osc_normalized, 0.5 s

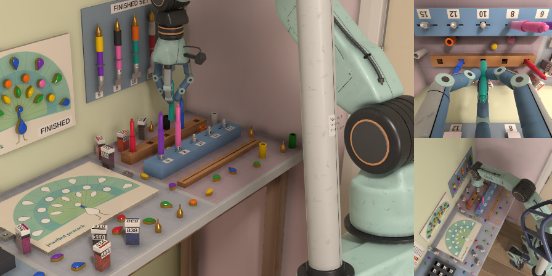R 584 55 131, -1 0 -100, 23 97 0, 9, tips 0 -12 146, 11 6 146, -10 6 146. Camera -739 886 733, 74 -53 -41, -57 -82 2

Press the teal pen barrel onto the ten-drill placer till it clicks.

[-0.390, -0.120, -0.009, 0.000, 0.000, 0.000, 1.00, 0.000, 0.010, -0.010, -0.012, -0.001, -0.006, 0.005, -0.007, -0.006]
